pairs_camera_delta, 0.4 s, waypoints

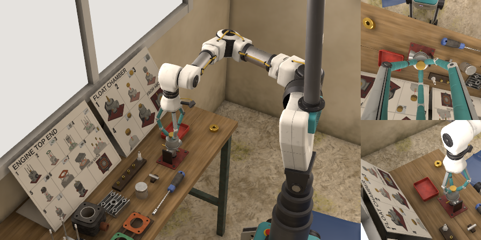R -32 57 2094, 1 76 65, -70 47 -53, 25, tips 0 -19 200, 16 9 200, -17 10 200. Camera 1544, -1 -76 -65

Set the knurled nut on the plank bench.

position x=+0 y=+0 z=+0 rotation rx=-0.5 ry=-27.3 rz=-23.1 grip=-17 thumb thumb_x=+0 thumb_y=+12 thumb_z=-4 index index_x=-13 index_y=-8 index_z=-5 middle middle_x=+14 middle_y=-8 middle_z=-6
